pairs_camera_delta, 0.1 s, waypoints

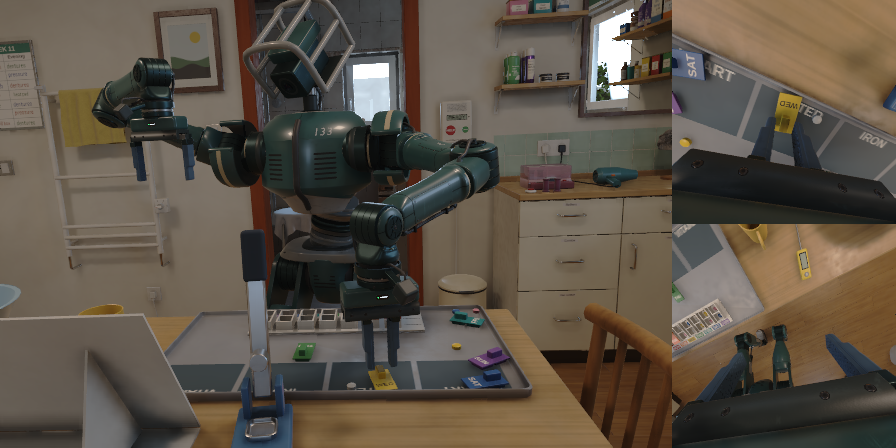R -366 -105 1041, 5 98 19, -96 -1 30, 110. L 69 205 743, 5 98 19, -99 8 -12, 24. Base. Camera 1191, -5 -98 -19

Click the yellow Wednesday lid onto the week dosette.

L: position x=+0 y=+8 z=+1 rotation rx=-0.3 ry=+0.6 rz=+0.1 | base forward=+0 left=+0 turn_left=+0.0
